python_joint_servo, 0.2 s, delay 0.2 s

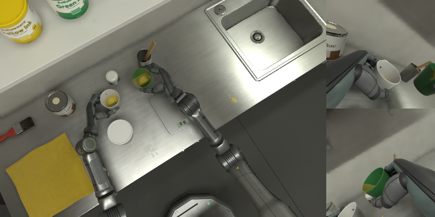R joints 48 11 75 16 -43 67, 942 -143 159, 58 72 -38, 81 -57 16, 78, tips 18 10 148, 25 111 152, 4 102 149, -15 106 145, -33 107 130. L joints 62 10 37 63 -41 21, 958 40 78, 16 -89 -42, -98 -17 0, 76, tips 18 -9 148, 24 -103 149, 5 -103 149, -15 -97 145, -33 -100 130. Torso joints 711. Camera 555 -11 1267, 20 -12 -97, -53 -85 0
right.servo_j([0.846, 0.196, 1.313, 0.288, -0.751, 1.178])
right.gripper.move(0.078)
right.move_thumb(0.018, 0.010, 0.148)
right.move_index(0.025, 0.111, 0.152)
right.move_middle(0.004, 0.102, 0.149)
right.move_ring(-0.015, 0.106, 0.145)
right.move_little(-0.033, 0.107, 0.130)
left.servo_j([1.080, 0.172, 0.647, 1.098, -0.715, 0.369])
left.gripper.move(0.076)
left.move_thumb(0.018, -0.009, 0.148)
left.move_index(0.024, -0.103, 0.149)
left.move_middle(0.005, -0.103, 0.149)
left.move_ring(-0.015, -0.097, 0.145)
left.move_little(-0.033, -0.100, 0.130)
torso.move(0.711)

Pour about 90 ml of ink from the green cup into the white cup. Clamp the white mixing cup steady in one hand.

right.servo_j([0.671, 0.418, 1.528, 0.696, -0.822, 1.064])
right.gripper.move(0.064)
right.move_thumb(0.018, 0.030, 0.147)
right.move_index(0.025, 0.109, 0.152)
right.move_middle(0.004, 0.096, 0.148)
right.move_little(-0.033, 0.108, 0.129)
left.servo_j([1.080, 0.172, 0.647, 1.097, -0.715, 0.371])
left.gripper.move(0.061)
left.move_thumb(0.019, -0.029, 0.146)
left.move_index(0.025, -0.092, 0.149)
left.move_middle(0.005, -0.095, 0.148)
left.move_ring(-0.015, -0.095, 0.145)
